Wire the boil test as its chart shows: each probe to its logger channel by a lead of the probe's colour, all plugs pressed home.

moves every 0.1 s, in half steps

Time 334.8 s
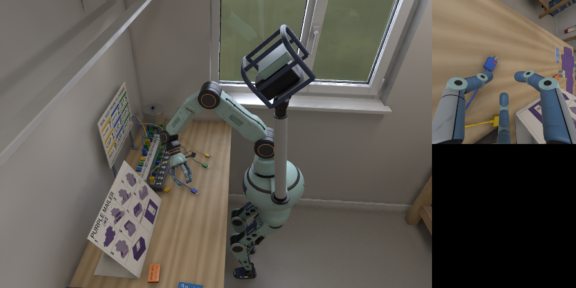C539 R465786530536569437442464427044t500469647i526515646m474515647e496676559

R509504510
hold
R500500500
hold
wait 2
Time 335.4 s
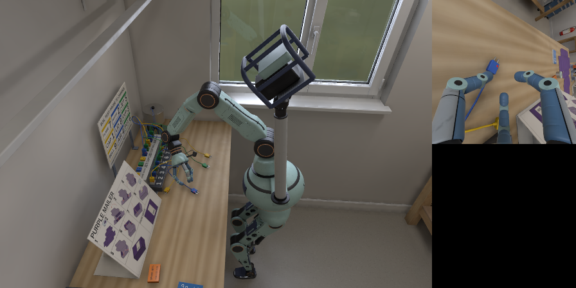C539 R466787531537567436442463428044t500469647i526515646m474515647e496677560

R492496499506494506500t500497500i503502500m498501500
R482488496514486513500
R468478489527474526500
R454472486538466538500
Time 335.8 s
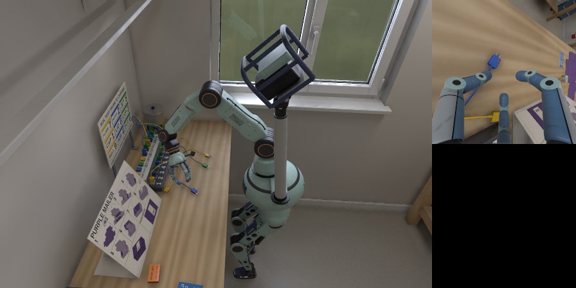C539 R462785530536577447454465419049t500467647i528516646m472516647e499673556

R445466483543460547500
R440472484544458549500
R440496484542458549500
R442520484538458543500
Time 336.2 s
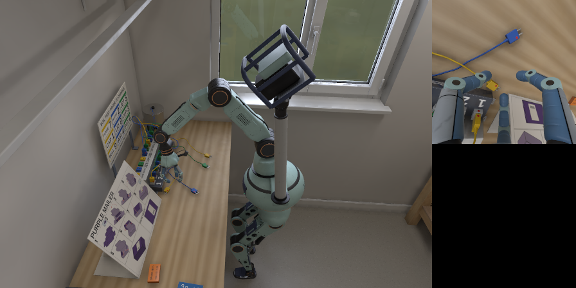C539 R449781528515598483491484402050t500466647i529517646m472516647e507665545

R456528487529466531500
R471528492519478519500
R487518495509490510500
hold
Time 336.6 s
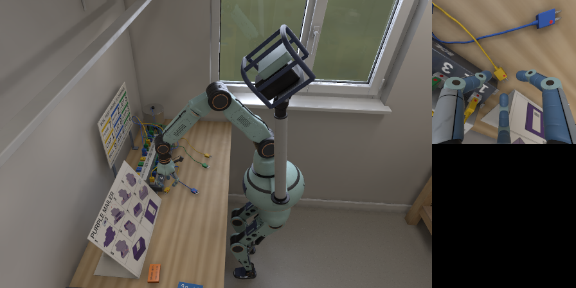C539 R442786526500600500510500401050t500467647i529517646m472516647e506667540

hold
hold
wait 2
R501502503
hold
